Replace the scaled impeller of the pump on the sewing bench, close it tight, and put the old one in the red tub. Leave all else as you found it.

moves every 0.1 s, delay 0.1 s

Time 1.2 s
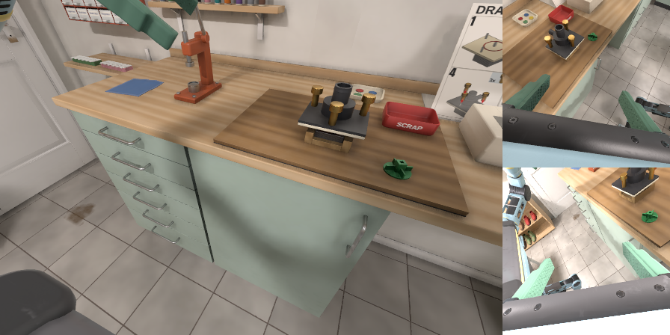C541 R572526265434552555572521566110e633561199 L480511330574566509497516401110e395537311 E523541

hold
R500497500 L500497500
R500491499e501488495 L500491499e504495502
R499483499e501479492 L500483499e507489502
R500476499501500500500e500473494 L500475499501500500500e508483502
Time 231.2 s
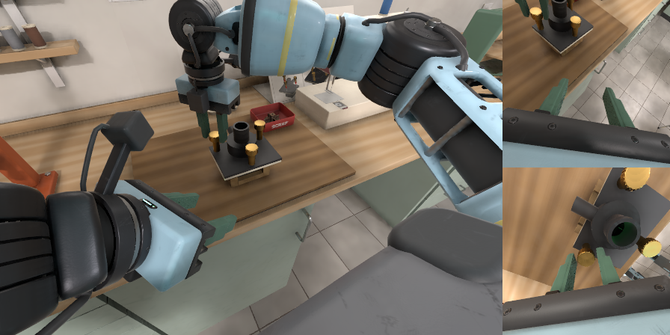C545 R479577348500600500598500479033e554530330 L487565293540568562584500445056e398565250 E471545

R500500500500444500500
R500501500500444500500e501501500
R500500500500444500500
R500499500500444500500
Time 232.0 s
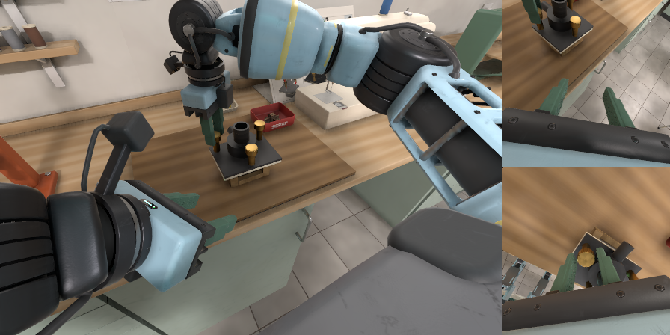C545 R479577349500600500521500598033e554533331 L487565293540568562584500445056e398565250 E471545

R500501500501444500500e501500500
R500500500501444500500
R501499500500444500500
R500500500500444499500
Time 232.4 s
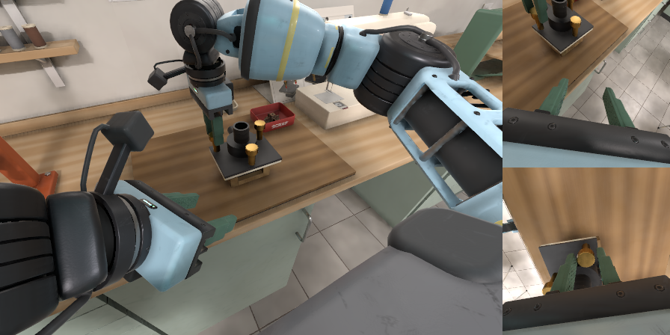C545 R479577349500600501434500575033e554534331 L487565293540568562584500445056e398565250 E471545

R500500500500444500500
R499500500500444500500
R500500500500444500500
R500500500500444500500e500499500
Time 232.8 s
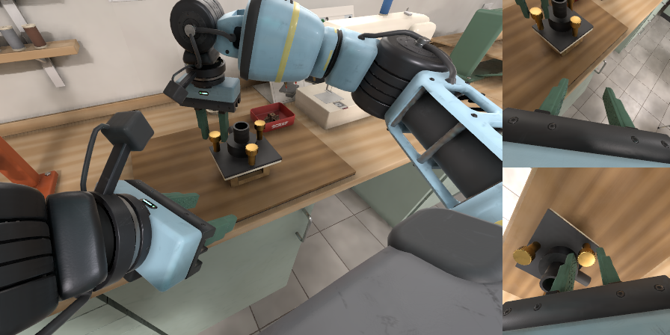C545 R479577349500600500400500502033e553535331 L487565293540568562584500445056e398565250 E471545

R501500500500444500500
R500500500500444500500
R500500500500448500500
R500500500500467500500
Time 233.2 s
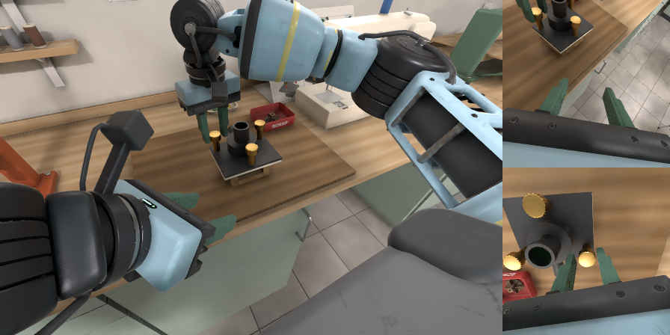C545 R479577348500600500431500427033e553535331 L487565293540568562584500445056e398565250 E471545

R500500500501492500488
R500500500501522500500
R500500500500544500500
R500500501499554500500
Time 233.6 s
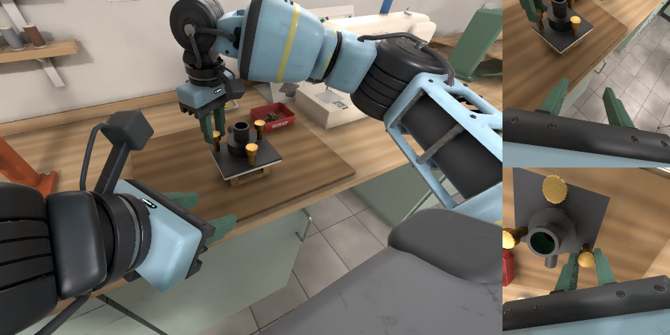C545 R479577348500600500429500430025e554535331 L487565293540568562584500445056e398565250 E471545

R500500501499556500494e501494499
R500500501500556500500
R500500501500556500500
R500500501500556500500
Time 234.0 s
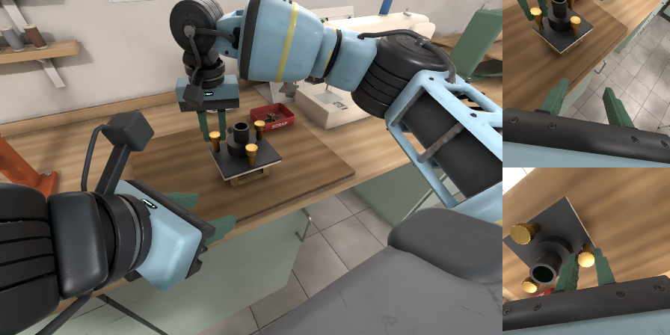C544 R479578349500600500400500505025e553534331 L487565293540568562584500445056e398565250 E471545

R500500501500556500500
R501500501500556500500
R501500501500556500500
R501500501500556500500
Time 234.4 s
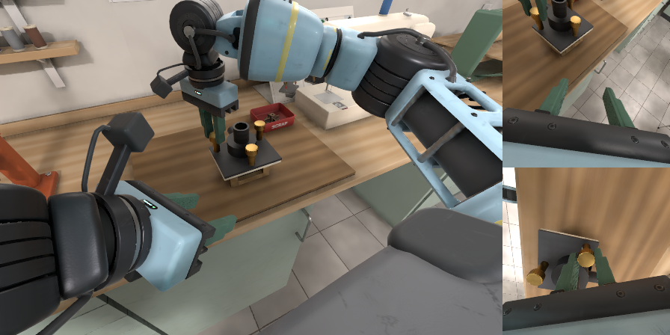C545 R479578349500600500437500577025e554534331 L487565293540568562584500445056e398565250 E471545

R500500501500556500500
R500500500500557500500e502495499
R501500500500556500500
R501500500500556500500
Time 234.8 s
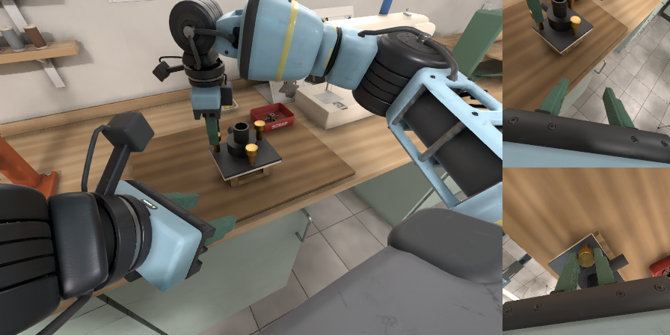C545 R479577349500600500515499599025e554532331 L487565293540568562584500445056e398565250 E471545

R501500500500556500500
R500500500500556500500
R500500500500556500500
R500500500500556501500
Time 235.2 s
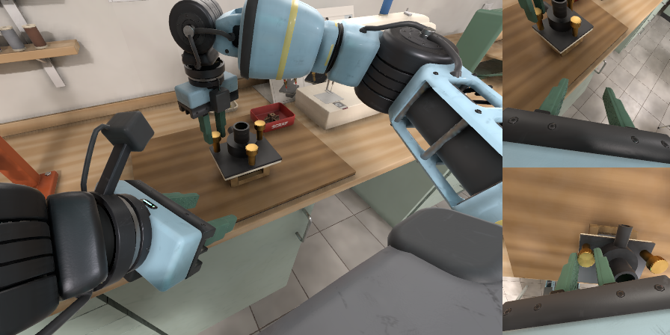C545 R479577349501600500583499555025e554532331 L487565293540568562584500445056e398565250 E471545

R500500500500556501500e503493499
R500500500500556501500
R500500500500556500500
R500500500499556500500
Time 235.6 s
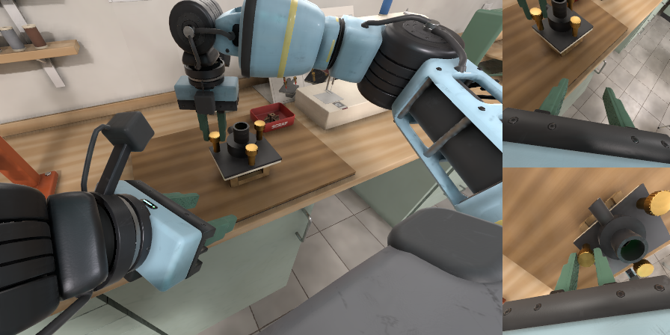C545 R479578349500600501597500475025e554529330 L487565293540568562584500445056e398565250 E471545

R500500500500556501500
R500500500500556500500
R500500500500552500500
R500500500500533500500
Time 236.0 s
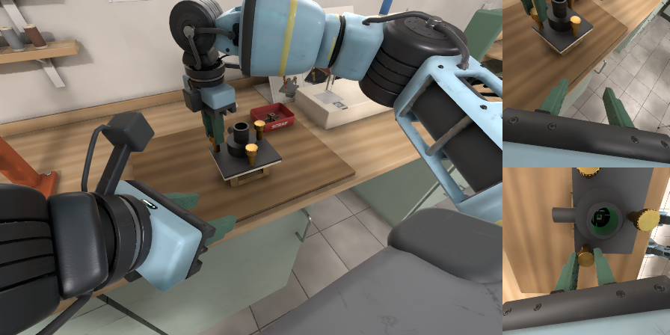C545 R479578349500600500556500417025e554529330 L487565293540568562584500445056e398565250 E471545

hold
hold
hold
R500500500500477500514
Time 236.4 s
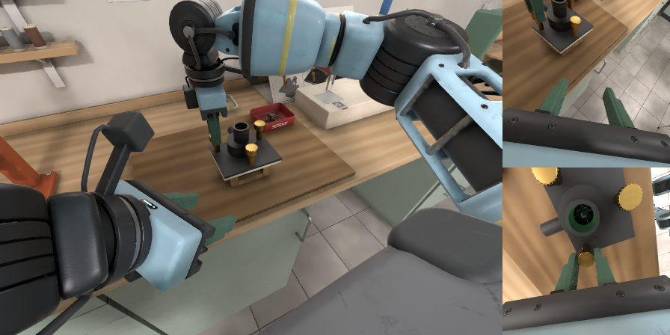C545 R479578349500600500529500404025e554528330 L487565293540568562584500445056e398565250 E471545

R500500500500454500508
R500500500500445500500
R500500500500444500500e500501501
R500500500500444500500
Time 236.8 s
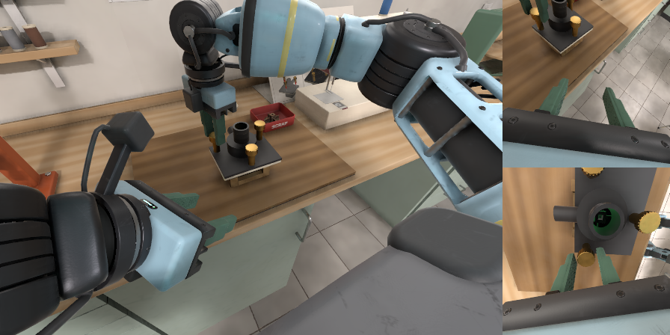C545 R479578349500600500574500433033e554530330 L487565293540568562584500445056e398565250 E471545

R500500500500444500500
R500500500500444500500
R500500501500444500500
R500500500500444500500
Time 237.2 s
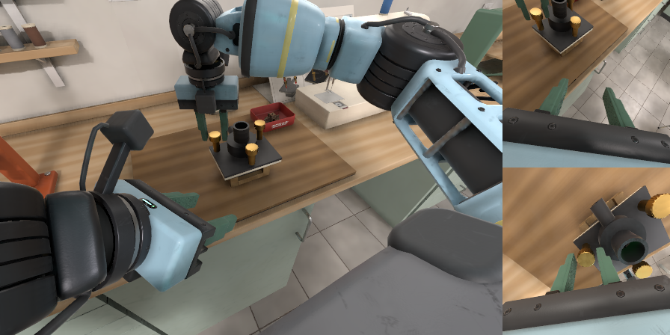C545 R479577348500600500599500510033e554531330 L487565293540568562584500445056e398565250 E471545

R500500500500444500500e501502500
R500500500501444500500
R500500500501444500500
R500501500500444500500
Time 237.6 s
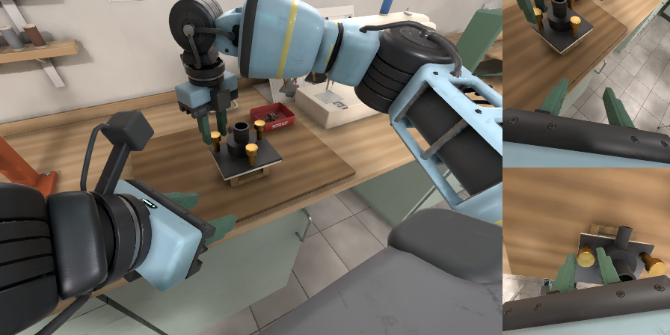C545 R479577349500600500559499581033e554532331 L487565293540568562584500445056e398565250 E471545

R500500500499444500500
R500500500500444500500e501500500
R500500500500444500500
R501500500500445500500
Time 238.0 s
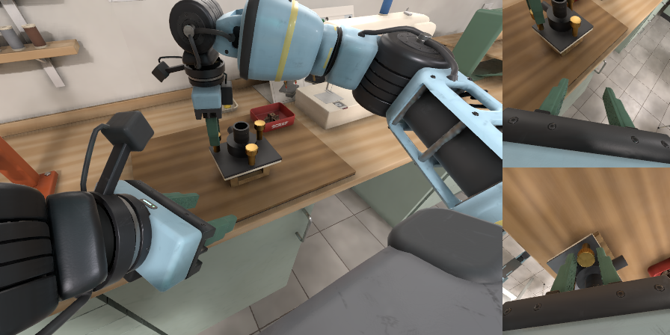C545 R479577348500600500480500598033e554533331 L487565293540568562584500445056e398565250 E471545

R500500500500445500500
R500500500500444500500
R500500500500444500500
R500500500500444500500e500500500
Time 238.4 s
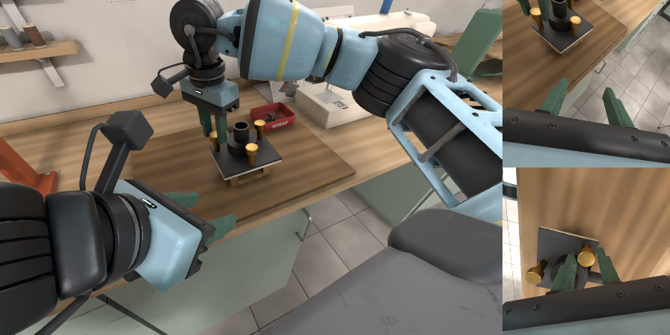C545 R479577348500600500414500551033e554534331 L487565293540568562584500445056e398565250 E471545

R500500500500444500500
R500500500500444500500
R500501500500444500500
R500500500500444500500
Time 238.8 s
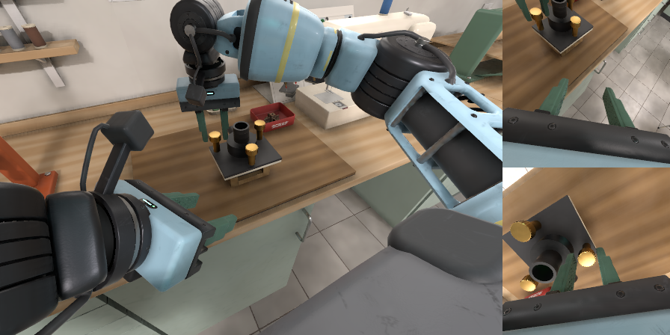C545 R479577349500600500404500471033e554535331 L487565293540568562584500445056e398565250 E471545

R500500500500448500500
R500500500501467500500
R500500500501492500467
R500500500500521500500e499495500
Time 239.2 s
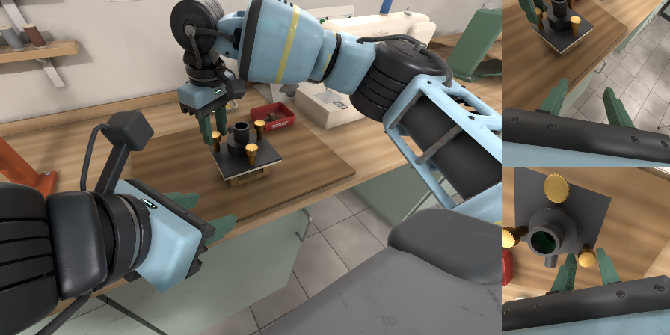C545 R479577348500600500445500416033e553536331 L487565293540568562584500445056e398565250 E471545

R500500500499543500500
R500500501500552500500
R500500501500554500500
R500500501500554500500
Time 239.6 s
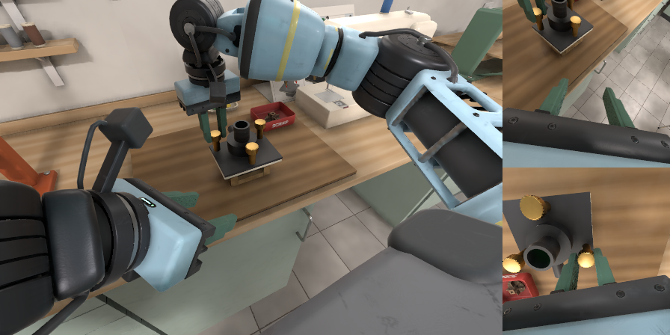C545 R479577348500600500412500453025e554534331 L487564293540568562584500445056e398564251 E471545

R500500501500554500500
R500500501500554500500
R500500501500554500500
R501500501500554501500
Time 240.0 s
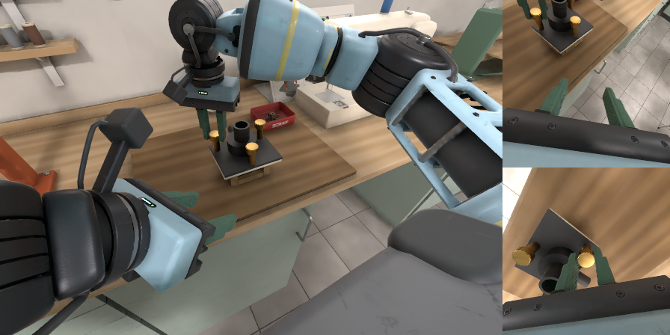C545 R479577348500600501405500531025e554534331 L487564293540568562584500445056e398564251 E471545

R501500501500554501500e501495500
R501500501500554500500
R500500501500554500500
R501500501500554500500
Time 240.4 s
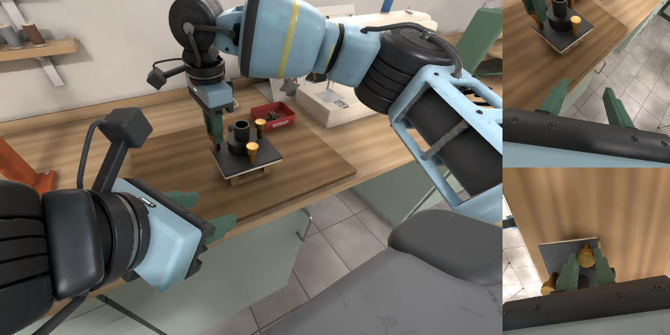C545 R479576348500600500466500594025e554532331 L487564293540568562584500445056e398564251 E471545

R501500500500554500500
R501500500500554500500
R501500500500554500500
R501500500500554501500
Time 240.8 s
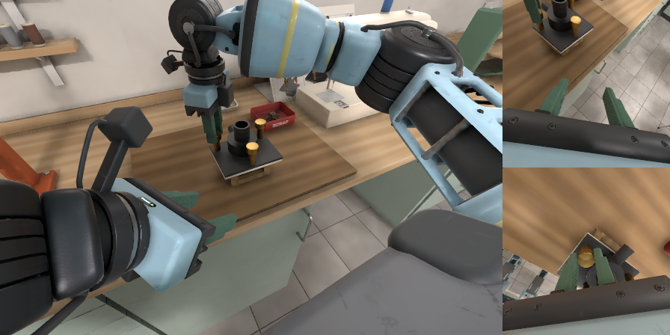C545 R479576348501600500535500594025e554532330 L487564293540568562584500445056e398564250 E471545

R501500500500554500500e501494499
R500500500500554500500
R500500500500553500500
R500500500500548500500
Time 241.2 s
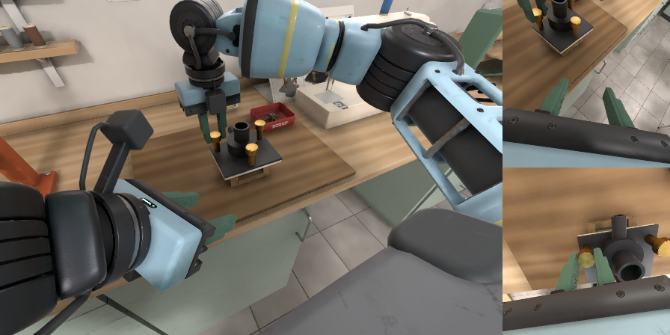C545 R479578349500600500592500540025e554531330 L487565293540568562584500445056e398565250 E471545

R500500500500540500500
R500500500500532500500
R500500500500525500500
R500500500500515500500
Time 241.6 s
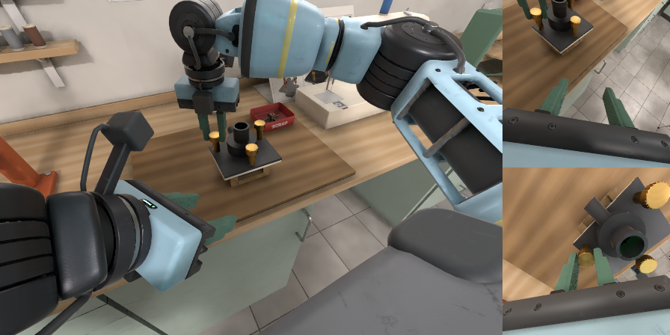C545 R479578349500600500598500481025e554530330 L487565293540568562584500445056e398565250 E471545

hold
hold
R500500500500502500514
R500500500500502500512
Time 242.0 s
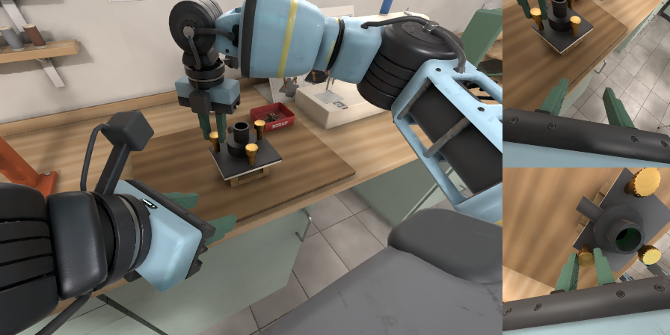C545 R479578349501600500595500470025e554530330 L487565293540568562584500445056e398565250 E471545

hold
hold
R500498500500498500500
R500489500500491500500
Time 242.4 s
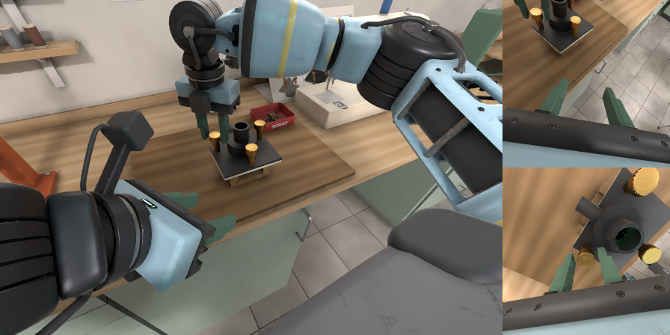C545 R479578349501600500595500468037e554530330 L487565293540568562584500445056e398565250 E471545

R500478500500485501500
R500465500500481500500
R501458498500481501540
R507467489502485507540
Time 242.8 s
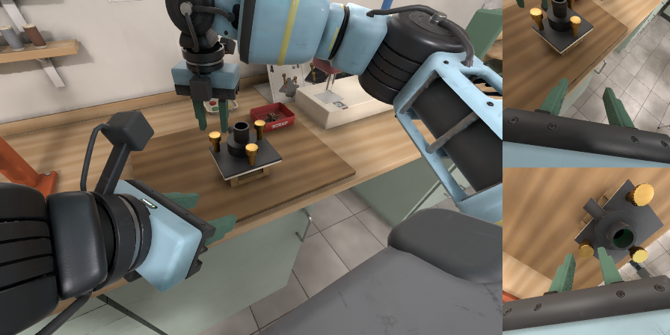C545 R479569349500600500599500487037e553527329 L487565293540568562584500445056e398565250 E471545

R514482481505489513540
R519489477506491516540e550502500
R519489476506492516539e551504497
R517489476506492516500e549505494
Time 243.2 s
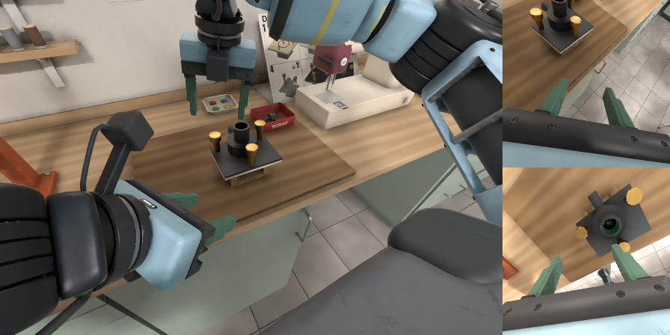C545 R484558342484599505599516506085e567524329 L487565293540568562584500445056e398565250 E471545

R517490476507492516500e546508492
R518489476508492516500
R518487476508492516500
R517488476508492515500
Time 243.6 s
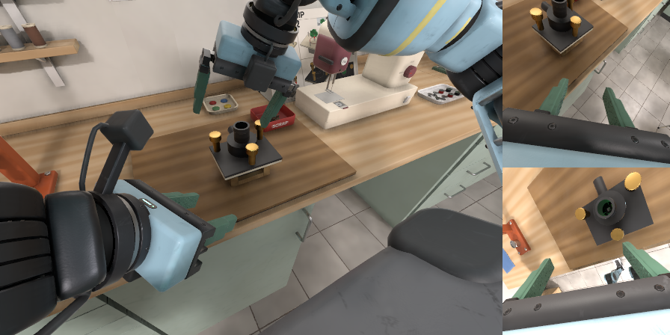C545 R492553332460591513590537521110e587527326 L487564293540568562584500445056e398565250 E471545

R517489477509493515500
R516489478510492513500
R515490480511490511500
R511492486512488507500
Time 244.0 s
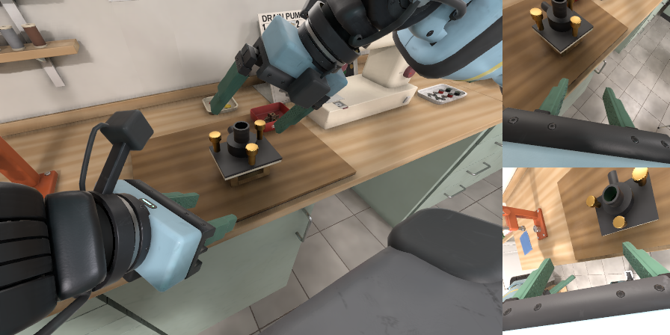C545 R499547321439577519577552537110e604532319 L487565293540568562584500445056e398565250 E471545

R507495491512488503500
R502498496507492501500
R500500499502497500500
hold
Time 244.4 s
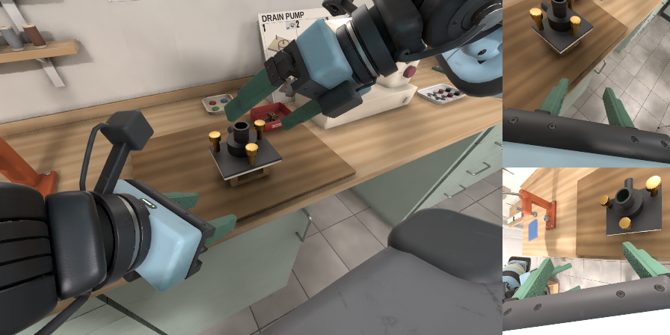C545 R502545317431570520566549556110e612534314 L487565293540568562584500445056e398565250 E471545

hold
hold
hold
hold
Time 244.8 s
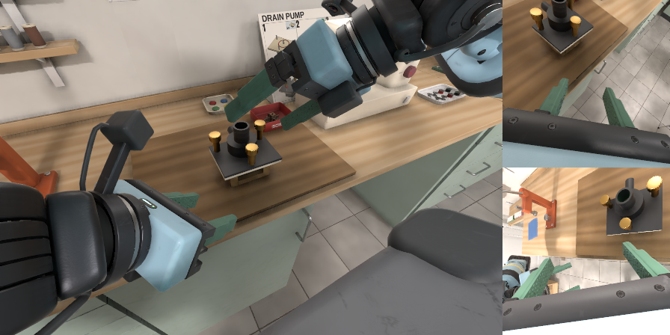C545 R502545317431570520566549557110e612534314 L487565293540568562584500445056e398565250 E471545

hold
hold
hold
hold
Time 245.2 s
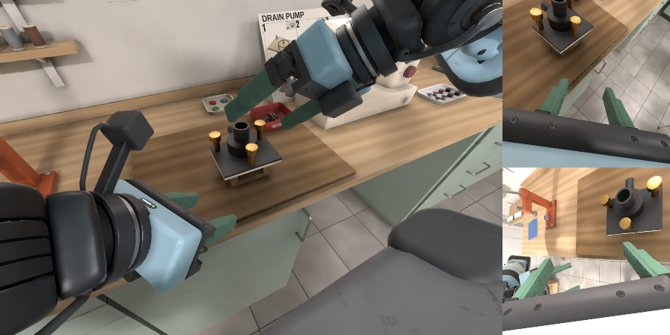C545 R502545317431570520566549557110e612534314 L487565293540568562584500445056e398565250 E471545

done
